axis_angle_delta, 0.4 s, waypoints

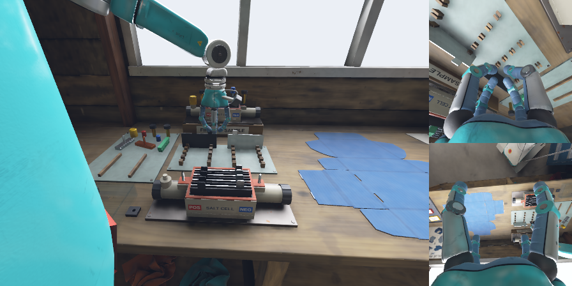R 418 29 480, 0 0 -100, 0 100 0, 126, tips 0 -73 123, 72 0 123, 0 72 123, -72 0 123. L 448 486 105, -1 1 -100, -66 -75 0, 19, tips 0 16 123, 16 0 123, 0 -16 123, -16 0 123. Base. Head 53 28. Camera 132 73 328, 54 70 -47, 79 -61 0

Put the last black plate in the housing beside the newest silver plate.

right position: 0.0 0.0 0.0; middle: 0.0 0.0 0.0
left position: 1.8 4.9 -0.3; rotation: -0.02 -0.01 -1.00 38.7; gripper: 1.9; thumb: 0.0 0.0 0.0; index: 0.0 0.0 0.0; middle: 0.0 0.0 0.0; ring: 0.0 0.0 0.0
base: 0.0 0.0 0.0
